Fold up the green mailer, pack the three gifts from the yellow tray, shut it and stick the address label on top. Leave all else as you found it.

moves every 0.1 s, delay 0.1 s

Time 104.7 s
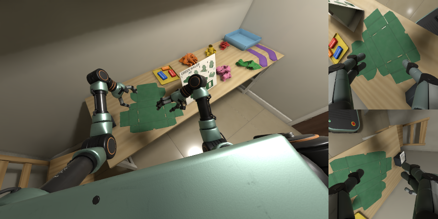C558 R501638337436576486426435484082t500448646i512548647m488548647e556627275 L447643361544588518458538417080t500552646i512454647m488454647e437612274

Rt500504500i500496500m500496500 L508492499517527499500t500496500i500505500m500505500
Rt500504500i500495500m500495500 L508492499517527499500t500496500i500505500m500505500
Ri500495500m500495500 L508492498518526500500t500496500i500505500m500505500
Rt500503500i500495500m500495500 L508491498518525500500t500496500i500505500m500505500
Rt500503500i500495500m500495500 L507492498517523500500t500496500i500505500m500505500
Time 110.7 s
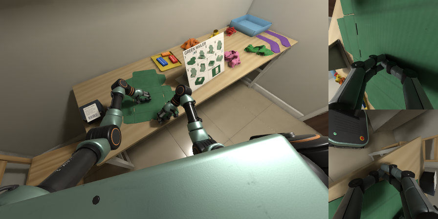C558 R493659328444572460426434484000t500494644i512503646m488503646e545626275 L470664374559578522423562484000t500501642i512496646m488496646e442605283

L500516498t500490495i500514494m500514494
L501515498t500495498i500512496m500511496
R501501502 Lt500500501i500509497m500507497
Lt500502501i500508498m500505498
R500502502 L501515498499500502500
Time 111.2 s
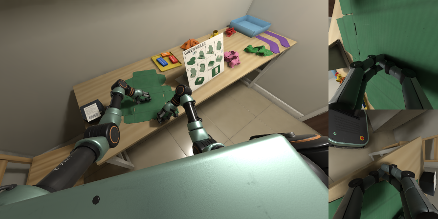C558 R493659328444572460426434484000t500494644i512503646m488503646e545626276 L470665375559578522424563484000t500500642i512494646m488496647e441604285

R499513506500501500500
R499522510 L502516498
R499517511
R498506512
R498504513500501499500t500506497i500492496m500492496
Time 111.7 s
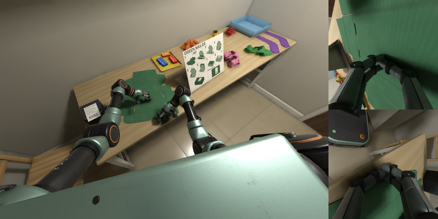C558 R492665333443572460427434485000t500497643i512504647m488504647e545625280 L470665376559578522423562485000t500500642i512494646m488496647e441603286

R498504513t500514492i500485492m500485492
R499504509t500514492i500484492m500484492
Rt500510495i500489495m500487494
Rt500505497i500492497m500490496
Rt500501499i500496498m500493497
R500504506502502499500t500499500i500497499m500495498 L501517498
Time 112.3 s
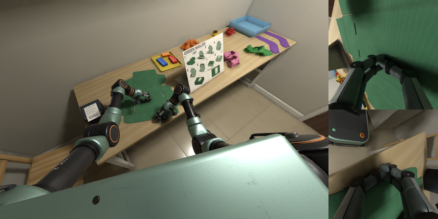C558 R492665335443572460426434485000t500498643i512502646m488504646e544624282 L470665376559578522423562485000t500500642i512494646m488496647e441603287

R499503504509509501500 L501518498
R499501502517517503500 L501519497
R499499501521520504500 L502519496
R498496501521519504500
R498491504516514503500m500496499
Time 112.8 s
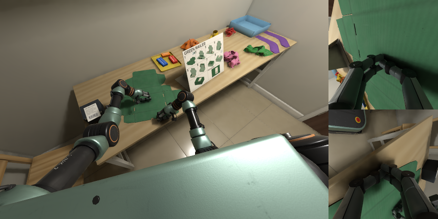C558 R491664334435576492426435485000t500496643i512502646m488503646e547630260 L469665376559577522424563485000t500500642i512493647m488495647e441603287

R498485509511509502500t500502499m500496498
R497481515505504501500t500503499i500497498m500496498
R496479520500500500500t500505498i500496498m500496498
R497483519494496500500i500495498m500495498
R497485521492494499500t500499501i500500499m500499500
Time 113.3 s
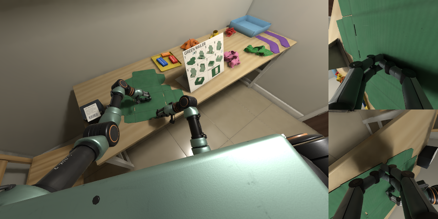C558 R490656339433574506426435485000t500496643i512502646m488502646e546629262 L470665376559577522424563485000t500499642i512492647m488495647e441603286

R496487525491492498500t500499501i500500499
R495490529491492498500i500501500m500499500
R496495529493494499500m500499499
R496501527t500499500i500499500
R496506526499499500500
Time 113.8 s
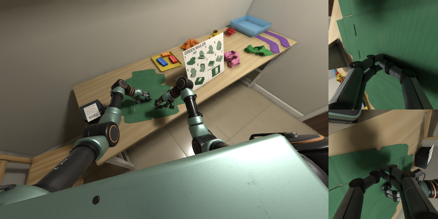C558 R488651352436575488426434485000t500495644i512503646m488503646e544623285 L470665376559577522424563485000t500499642i512492647m488495647e441603286

R496510524
R497512521
R498513518
R500509512
R501502503
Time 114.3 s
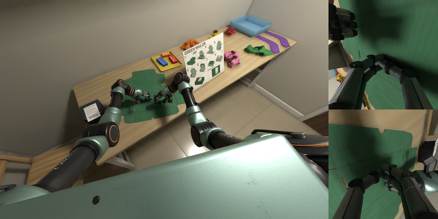C558 R486657363436575487426434485000t500495644i512502646m488503646e543618294 L470665376559577522424563485000t500499642i512492647m488495647e441603286

R505492490
R510485480
R514487477
R516492479
R518497481
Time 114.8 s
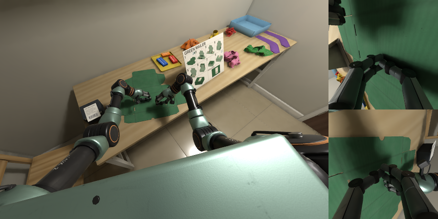C558 R491652355436576488426435485000t500495644i512502646m488503646e548623286 L470665376559577523424563485000t500499642i512492647m488495647e441603286

R519499482
R521502485
R524504488
R530509495502501498500
R535515501505503496500
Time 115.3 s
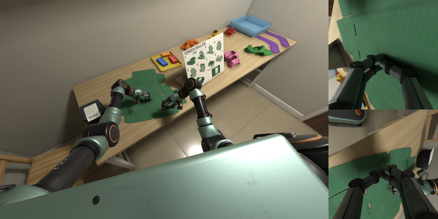C558 R503652346436576488426435485000t500495644i512502646m488503646e560626278 L470665376559577522424563485000t500499642i512492647m488495647e441603286

R538518503506504495500
R535516503506504496500
R523510502
R507503501501501499500
R500501502
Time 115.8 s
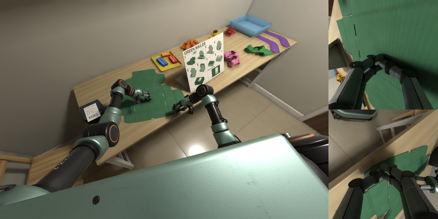C558 R518659347440580499421441484000t500495644i512502646m488503646e573626273 L469665376559577523424563485000t500499642i512492647m488495647e441603286

hold
R497501500499499500500
R484501491494495501500 L502520493
R469501482489491501500 L502522492
R462500478486489501500 L502523491
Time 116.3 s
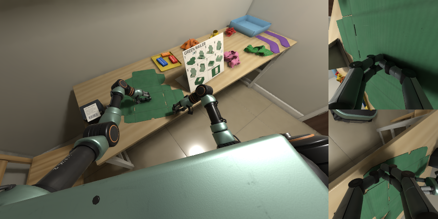C558 R514659344440580492422440484000t500495644i512502646m488503646e565627274 L469665376559577523424563485000t500499642i512492647m488495647e441603286

R460500477485488501500 L503524491
R462500477486488501500 L503524491
R466502480487489501500i500500499
R478513491491493500500
R491523503i500500499
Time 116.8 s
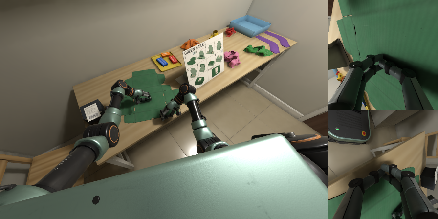C558 R495660332444573461426434483000t500495644i512503646m488503646e546626279 L470665376560577523424563485000t500499641i512492647m488495647e441603286

R498518510i500500501
R499507512i500500501
R499505513t500499501i500496499m500495499
R499504513
R499504510
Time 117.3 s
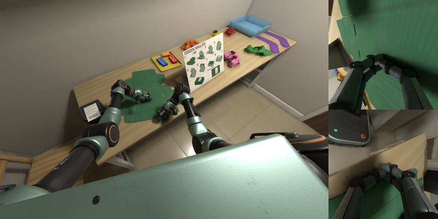C558 R493665336444572459427434483000t500498642i512504646m488505647e545623284 L469665376559577523424563485000t500499641i512491647m488495647e441603286

Rt500500501
Ri500496498 L503524491497501502500
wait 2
R499505507
R499505508502502500500
R499504506510510502500
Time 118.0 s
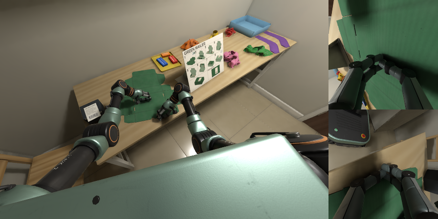C558 R492665337444572459427434483000t500498643i512504646m488505647e544623285 L469665377560577524424563485000t500499641i512491647m488495647e440603287

R498502503518518503500
R498500503522521504500
R497497504522520505500
R498493507517516504500t500499501i500497499m500496498
R498489510512511503500i500496498m500496497
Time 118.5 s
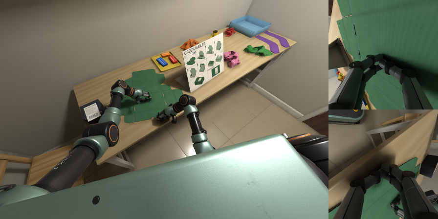C558 R492664335433575501426434484000t500497644i512503646m488504647e548630259 L469665377560577524424563485000t500499641i512491647m488495647e441603287

R498491512507506502500t500501499
R499495511504503501500t500502499i500496498m500496498
Rt500505497i500494497m500494497
Rt500503499i500495498m500495498
R499497511t500499501i500498500m500498500
R498490515501501500500t500499501
